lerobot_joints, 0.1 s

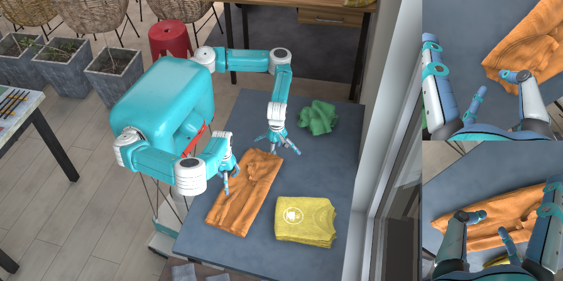R joints 103 37 -98 124 92 -64 79, 306 -68 89, 0 1 -100, 89 45 0, 32, tips 0 -23 123, 96 0 109, 0 23 123, -92 0 112. L joints 76 45 -70 106 -96 88 -14, 431 139 91, 0 -1 -100, 2 -100 1, 32, tips 0 23 123, 96 0 108, 0 -23 123, -96 0 109. Torso joints 412. Base. Camera 841 -870 1369, -40 54 -74, 87 48 -12
{"right_j1.pos": 103.4, "right_j2.pos": 36.6, "right_j3.pos": -97.6, "right_j4.pos": 124.4, "right_j5.pos": 91.9, "right_j6.pos": -63.8, "right_j7.pos": 79.4, "right_grip.pos": 26, "right_thumb_x.pos": 0.0, "right_thumb_y.pos": -22.9, "right_thumb_z.pos": 123.3, "right_index_x.pos": 96.2, "right_index_y.pos": 0.0, "right_index_z.pos": 108.5, "right_middle_x.pos": 0.0, "right_middle_y.pos": 23.0, "right_middle_z.pos": 123.0, "right_ring_x.pos": -92.0, "right_ring_y.pos": 0.0, "right_ring_z.pos": 112.2, "left_j1.pos": 76.4, "left_j2.pos": 45.1, "left_j3.pos": -70.0, "left_j4.pos": 105.9, "left_j5.pos": -95.7, "left_j6.pos": 88.4, "left_j7.pos": -13.6, "left_grip.pos": 26, "left_thumb_x.pos": 0.0, "left_thumb_y.pos": 22.8, "left_thumb_z.pos": 123.0, "left_index_x.pos": 96.3, "left_index_y.pos": 0.0, "left_index_z.pos": 108.4, "left_middle_x.pos": 0.0, "left_middle_y.pos": -22.8, "left_middle_z.pos": 123.1, "left_ring_x.pos": -96.2, "left_ring_y.pos": 0.0, "left_ring_z.pos": 108.6, "t1.pos": 411.5, "forward.pos": 0.0, "left.pos": 0.0, "turn_left.pos": 0.0}

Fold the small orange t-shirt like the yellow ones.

{"right_j1.pos": 103.4, "right_j2.pos": 33.9, "right_j3.pos": -96.7, "right_j4.pos": 122.9, "right_j5.pos": 92.2, "right_j6.pos": -63.9, "right_j7.pos": 78.2, "right_grip.pos": 26, "right_thumb_x.pos": 0.0, "right_thumb_y.pos": -22.0, "right_thumb_z.pos": 123.3, "right_index_x.pos": 95.9, "right_index_y.pos": 0.0, "right_index_z.pos": 109.3, "right_middle_x.pos": 0.0, "right_middle_y.pos": 23.1, "right_middle_z.pos": 122.9, "right_ring_x.pos": -95.9, "right_ring_y.pos": 0.0, "right_ring_z.pos": 108.3, "left_j1.pos": 76.7, "left_j2.pos": 45.0, "left_j3.pos": -70.2, "left_j4.pos": 103.5, "left_j5.pos": -95.3, "left_j6.pos": 88.0, "left_j7.pos": -24.3, "left_grip.pos": 25, "left_thumb_x.pos": 0.0, "left_thumb_y.pos": 22.6, "left_thumb_z.pos": 122.9, "left_index_x.pos": 96.3, "left_index_y.pos": 0.0, "left_index_z.pos": 109.1, "left_middle_x.pos": 0.0, "left_middle_y.pos": -23.2, "left_middle_z.pos": 123.7, "left_ring_x.pos": -96.5, "left_ring_y.pos": 0.0, "left_ring_z.pos": 108.3, "t1.pos": 411.6, "forward.pos": -0.3, "left.pos": 0.0, "turn_left.pos": 0.0}
